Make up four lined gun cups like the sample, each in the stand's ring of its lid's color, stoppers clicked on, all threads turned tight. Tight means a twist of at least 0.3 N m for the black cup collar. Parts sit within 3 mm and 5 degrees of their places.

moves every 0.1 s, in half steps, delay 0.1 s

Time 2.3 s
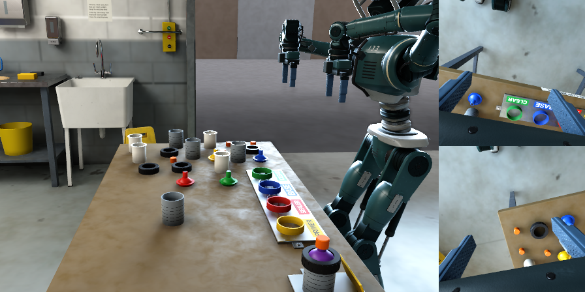C517 R571561654499600500507500400110e584522727 L598562584499600500508500400110e650496531

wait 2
B501502500
B502505500
B503508500
B504510500
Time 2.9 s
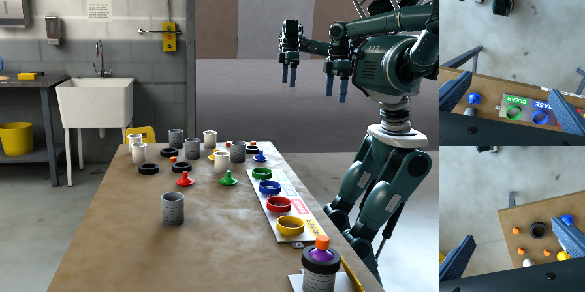C517 R571561653499600500507500400110e583522726 L597562583499600500509500400110e650496530

B505511500
B506513500
B507516500
B508519500
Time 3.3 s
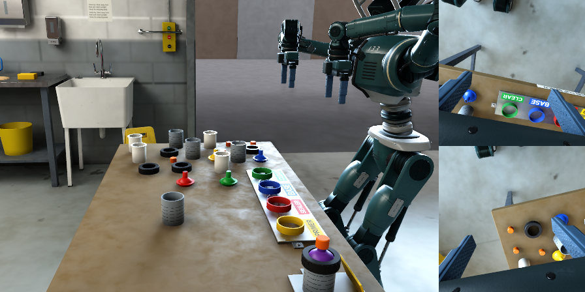C517 R568561646499600500507500400110e581522719 L595562576499600499509500400110e648496523

B509521499
B509522499
B510523500
B511525500
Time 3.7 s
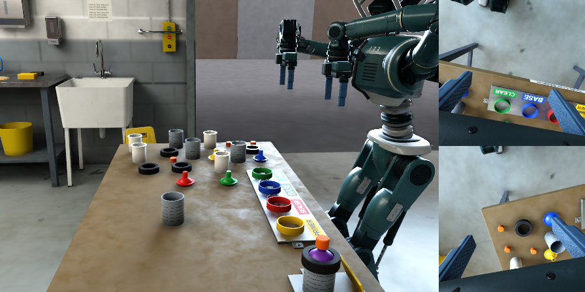C517 R566561638499600500507500400110e579522712 L592562567499600500508500400110e645496516

B512528500
B512530500
B513531500
B514532499
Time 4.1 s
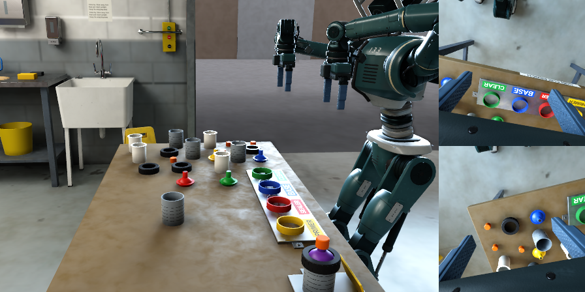C517 R561561625499600500507500400110e574522700 L588562554499600500508500400110e641496503

B514533499
B515535500
B515536500
B516537499
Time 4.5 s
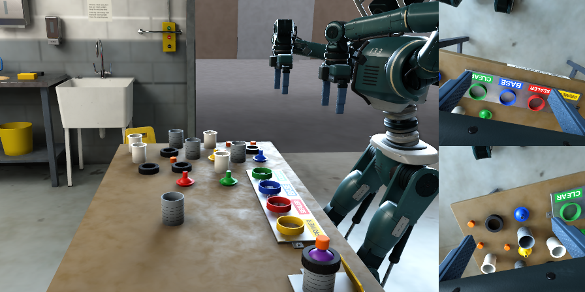C517 R556561609499600500507500400110e569522685 L582562539499600500508500400110e636496488

B516537499
B516538500
B516539500
B517539500
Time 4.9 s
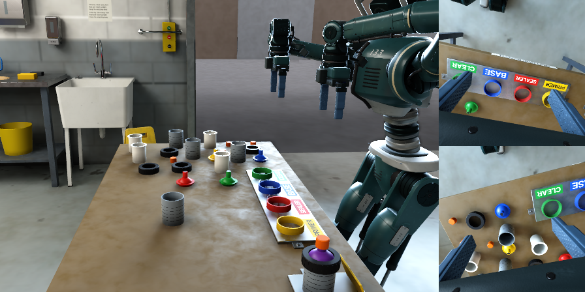C517 R550561592499600500507500400110e564522668 L576562522499600500508500400110e630496471

B517539499
B517539499
B517540499
B517540500
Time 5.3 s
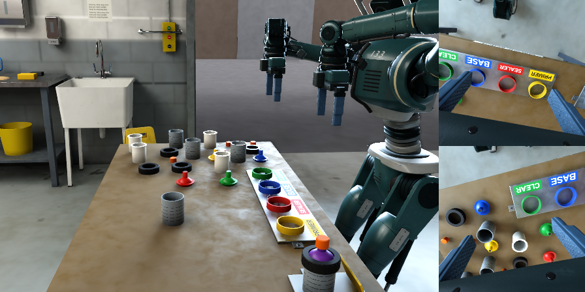C517 R544561574499600500507500400110e558522650 L570562504499600500508500400110e623496453

B516539500
B516538500
B516538499
B516538499
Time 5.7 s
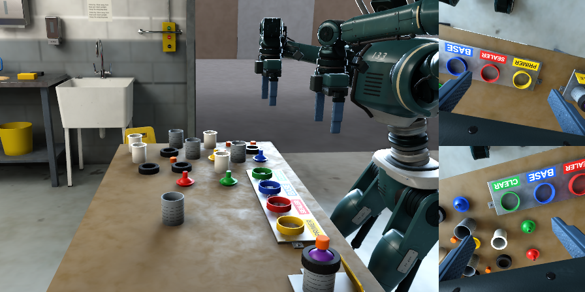C517 R538561557499600500507500400110e552522632 L564562486499600500508500400110e617496435

B516536500
B515535500
B515535500
B514534499
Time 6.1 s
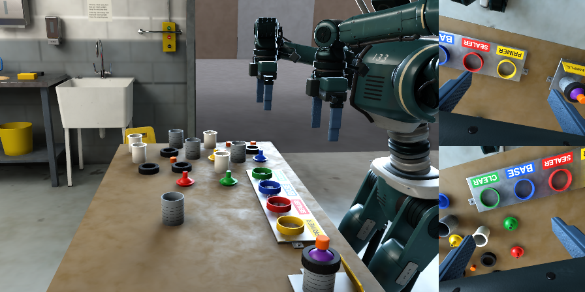C517 R532561540499600500507500400110e546522615 L558562470499600500508500400110e611496418

B514533499
B513530500
B512529500
B512528500
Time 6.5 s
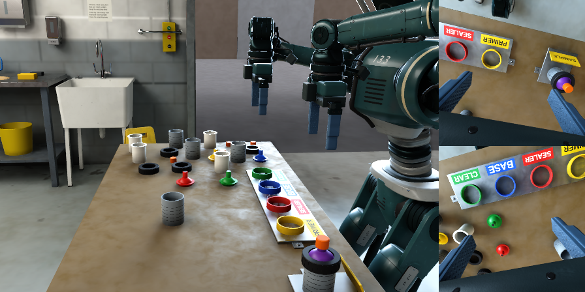C517 R527561525499600500506500400110e541522600 L553562455499600500508500400110e606496403

B511526500
B510524500
B509522499
B509520499
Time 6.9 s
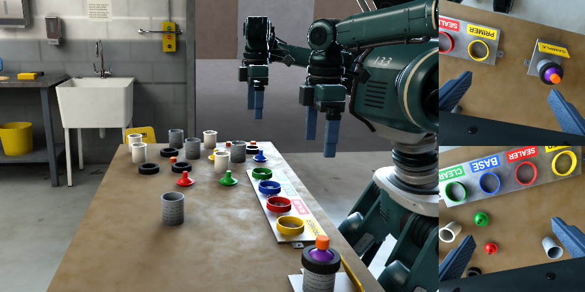C517 R523561513499600500506500400110e536522586 L549562442499600500507500400110e601496389

B508518500
B507516500
B506514500
B505512500
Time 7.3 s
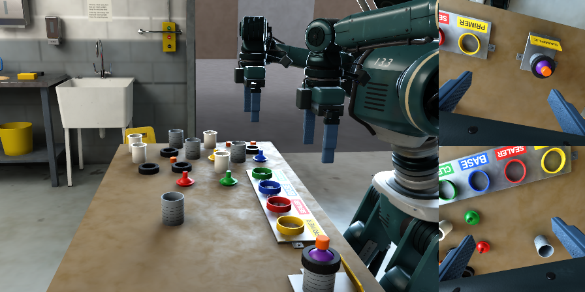C517 R520561505499600500506500400110e534522578 L546562435499600500507500400110e598496381

B504510500
B503507500
B502505500
hold
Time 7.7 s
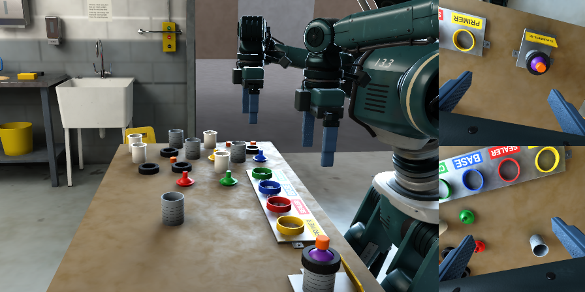C517 R519561502499600500506500400110e532522575 L545562431499600500507500400110e597496378

hold
hold
hold
L500500497
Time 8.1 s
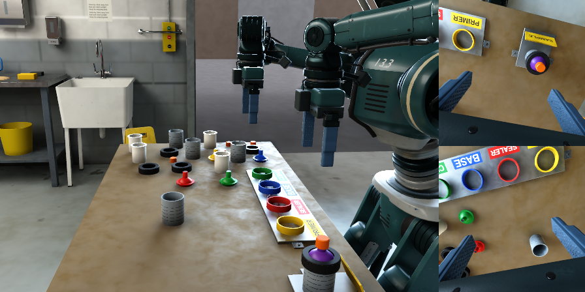C517 R519561502499600500506500400110e532522575 L545562431499600500507500400110e597496378

L498498493500496500500
L496496489502490501500
L497494482502486504500
L495492475502482504500e523506491
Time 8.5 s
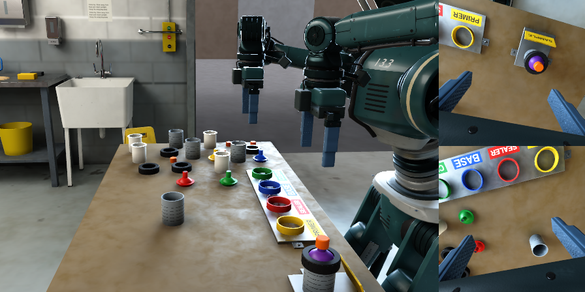C517 R519561502499600500506500400110e532522575 L544561429499600500512500401110e598497377

L492490468502476504500e528506491
L493490464503474505500e530512488
L494490459506470505500e534522484
L494490454506466505500e535524485
